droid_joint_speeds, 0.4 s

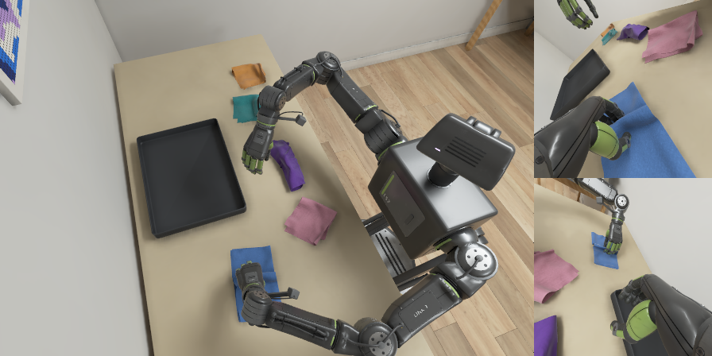R joints 132 75 -113 110 113 -66 -11, 430 -291 949, -1 1 -100, 71 71 0, 41, tips 15 19 124, 21 75 125, 4 75 125, -12 76 122, -28 78 109. L joints 79 17 -73 56 108 -76 -63, 562 25 793, 0 -3 -100, 13 99 -3, 19, tips 16 -37 120, 21 -69 124, 4 -74 124, -13 -73 122, -28 -75 109. Torso joints 257. Base. Camera 619 275 1835, -18 -49 -85, -94 33 0

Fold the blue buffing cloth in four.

[0.00, 0.00, 0.00, 0.00, 0.00, 0.00, 0.00, 0.57, 0.000, 0.000, 0.000, 0.000, 0.000, 0.000, 0.000, 0.000, 0.000, 0.000, 0.000, 0.000, 0.000, 0.000, 0.000, -0.01, 0.02, 0.01, 0.01, 0.00, -0.01, -0.01, 0.94, 0.000, -0.006, 0.001, 0.000, 0.009, 0.001, 0.000, 0.008, 0.000, 0.000, 0.013, 0.000, 0.000, 0.012, 0.000, 0.000, 0.000, 0.000, 0.000]
